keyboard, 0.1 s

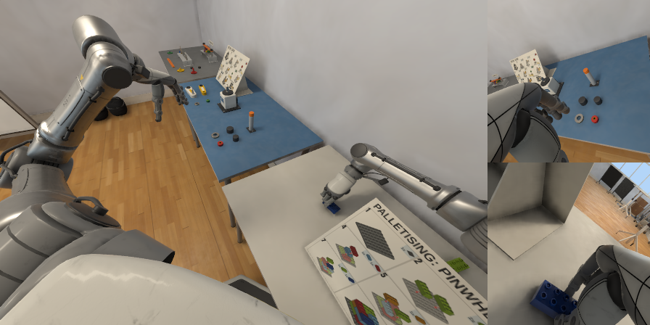R 369 642 343, 0 100 0, -87 0 -50, 12, tips 15 31 134, 17 72 135, 7 47 77, -11 44 69. L -241 299 508, 0 100 0, -40 0 -91, 104, tips 9 10 133, 25 -112 135, 7 -113 135, -11 -113 131. Base. Camera 665, 0 75 66, 100 0 0

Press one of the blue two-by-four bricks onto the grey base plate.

R> d4 r10 s4 e1 x12 thumb 1 1 0 index 0 -1 -1
